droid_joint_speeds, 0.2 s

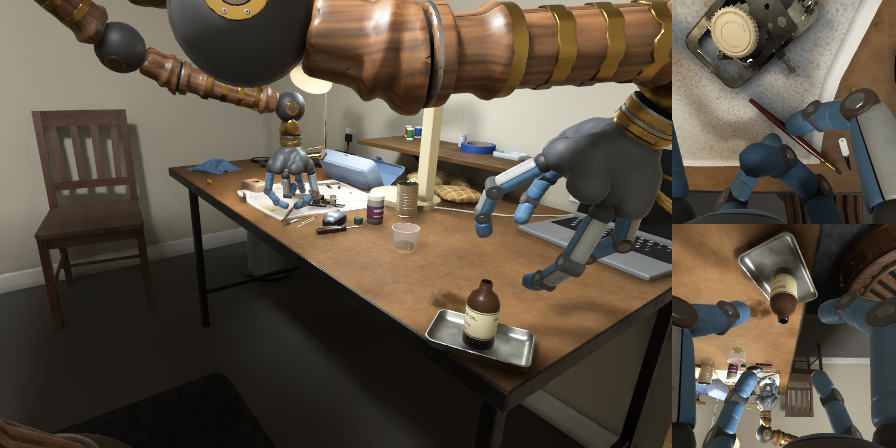R joints 43 46 -19 51 42 -109 -158, 709 -525 187, -1 51 -86, -72 59 36, 100, tips 0 -60 179, 60 0 179, 0 60 179, -60 0 179. L joints 25 48 -69 48 46 -75 157, 786 244 14, 0 0 -100, 72 -69 0, 13, tips 0 16 163, 145 0 158, 0 -16 163, 26 0 113. Torso joints 482. Camera 197 -811 398, 54 77 -34, 82 -57 2

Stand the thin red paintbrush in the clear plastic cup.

[0.00, 0.00, 0.00, 0.00, 0.00, 0.00, 0.00, 0.49, 0.000, 0.000, 0.000, 0.000, 0.000, 0.000, 0.000, 0.000, 0.000, 0.000, 0.000, 0.000, -0.02, 0.00, 0.01, -0.04, 0.00, 0.02, -0.01, 0.94, 0.000, 0.000, 0.000, 0.000, 0.000, 0.000, 0.000, 0.000, 0.000, 0.000, 0.000, 0.000, 0.000]
